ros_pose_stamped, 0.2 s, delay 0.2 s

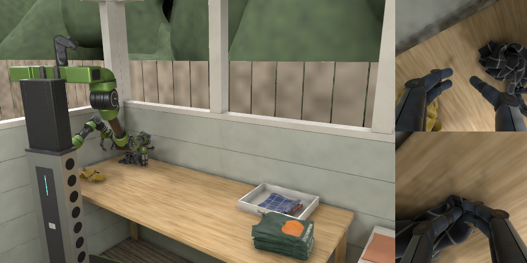R 669 -53 815, 0 -1 -100, -70 -71 1, 0, tips 0 -7 143, 12 10 145, -12 9 145. L 571 195 937, 8 2 -100, 70 -71 4, 30, tips 0 24 145, 12 -23 147, -12 -23 146. Base. Camera -1321 -1398 1659, 88 40 -25, 40 -91 -2
right_pose: {position: {x: 0.6692, y: -0.0528, z: 0.8152}, orientation: {x: 0.926, y: -0.378, z: 0.000, w: 0.004}}
right_gripper: {position: 0.0000}
right_thumb: {thumb_x: 0.0000, thumb_y: -0.0072, thumb_z: 0.1428}
right_index: {index_x: 0.0115, index_y: 0.0097, index_z: 0.1448}
right_middle: {middle_x: -0.0115, middle_y: 0.0092, middle_z: 0.1445}
left_pose: {position: {x: 0.5709, y: 0.1947, z: 0.9369}, orientation: {x: 0.925, y: 0.378, z: 0.043, w: 0.005}}
left_gripper: {position: 0.0295}
left_thumb: {thumb_x: 0.0000, thumb_y: 0.0238, thumb_z: 0.1454}
left_index: {index_x: 0.0115, index_y: -0.0229, index_z: 0.1471}
left_middle: {middle_x: -0.0115, middle_y: -0.0228, middle_z: 0.1464}
base: {forward: 0.0000, left: 0.0000, turn_left: 0.000}

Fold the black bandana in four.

right_pose: {position: {x: 0.6681, y: -0.0527, z: 0.8275}, orientation: {x: 0.926, y: -0.378, z: -0.001, w: 0.003}}
right_gripper: {position: 0.0001}
right_thumb: {thumb_x: 0.0000, thumb_y: -0.0035, thumb_z: 0.1416}
right_index: {index_x: 0.0115, index_y: 0.0084, index_z: 0.1442}
right_middle: {middle_x: -0.0115, middle_y: 0.0071, middle_z: 0.1436}
left_pose: {position: {x: 0.5709, y: 0.1948, z: 0.9367}, orientation: {x: 0.925, y: 0.378, z: 0.043, w: 0.005}}
left_gripper: {position: 0.0298}
left_thumb: {thumb_x: 0.0000, thumb_y: 0.0240, thumb_z: 0.1455}
left_index: {index_x: 0.0115, index_y: -0.0237, index_z: 0.1469}
left_middle: {middle_x: -0.0115, middle_y: -0.0229, middle_z: 0.1463}
